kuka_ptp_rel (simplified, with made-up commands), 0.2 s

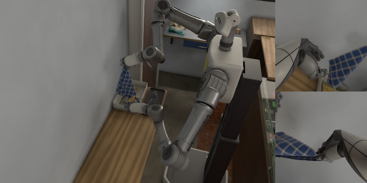R joints 106 33 -104 124 38 -90 63, 615 8 469, 54 -57 -61, 73 68 0, 0, tips 17 41 136, 24 53 135, 8 53 136, -12 51 131. L joints 18 58 -64 124 -41 -44 173, 534 130 301, 46 -83 -32, -87 -49 2, 36, tips 14 -25 134, 24 -77 136, 6 -77 135, -12 -77 131. Torso joints 911. Base. Camera 178 1222 1371, 21 -72 -66, -96 -29 1

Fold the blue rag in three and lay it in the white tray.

R: PTP_REL {A1 -0.27, A2 1.45, A3 -0.67, A4 1.66, A5 -2.81, A6 2.32, A7 -1.32}
L: PTP_REL {A1 -1.31, A2 0.34, A3 5.04, A4 -4.00, A5 0.75, A6 12.76, A7 0.01}
L: GRIP(36.3)
SET_torso({t1 0.9})
